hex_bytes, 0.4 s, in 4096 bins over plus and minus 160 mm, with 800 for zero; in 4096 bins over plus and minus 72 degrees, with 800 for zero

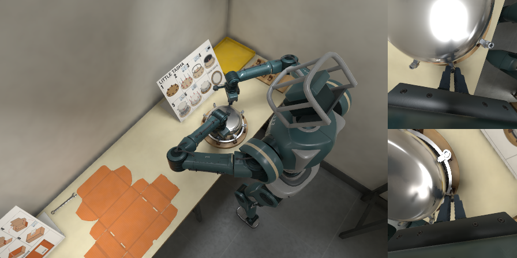R 128 1279 874, 1 100 0, -19 0 98, 10. L 53 1279 648, 0 100 0, 67 0 -75, 10. Base. Camera 1381, -6 88 48, 100 6 0

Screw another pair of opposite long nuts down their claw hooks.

7FE8048028017FBD90FF28037F98027F87FED8FFF2800800800
